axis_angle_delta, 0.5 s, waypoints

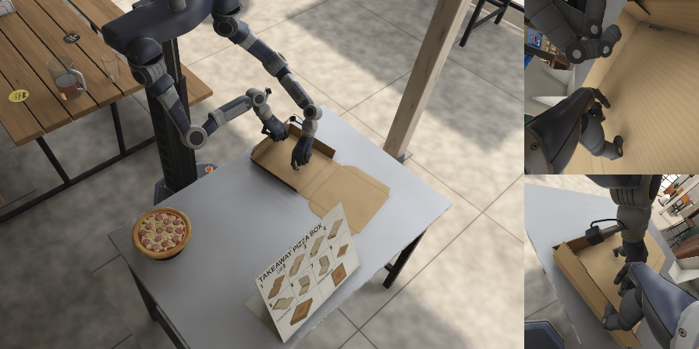R 421 127 937, -12 -5 -99, 93 33 -14, 25, tips 15 20 106, 16 77 108, 6 43 74, -10 40 66, -22 39 60. L 579 148 859, 35 -1 -94, 1 100 0, 39, tips 15 -10 115, 15 -84 116, 6 -44 74, -10 -40 66, -21 -39 60. Base. Camera 1205 -977 2389, -37 49 -79, 77 64 4

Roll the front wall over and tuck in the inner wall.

right position: 0.4 0.0 0.2; rotation: 0.97 -0.23 0.05 0.4; gripper: 2.8; thumb: 0.1 -0.3 0.0; index: 0.0 0.0 0.0; middle: 0.0 0.0 0.0; little: 0.0 0.0 0.0
left position: -0.2 0.0 -1.1; rotation: 0.51 0.86 0.10 0.6; gripper: 4.2; thumb: 0.6 0.1 0.0; index: 0.1 -0.2 0.1; middle: 0.0 0.0 0.0; ring: 0.0 0.0 0.0; little: 0.0 0.0 0.0
base: 0.0 0.0 0.0
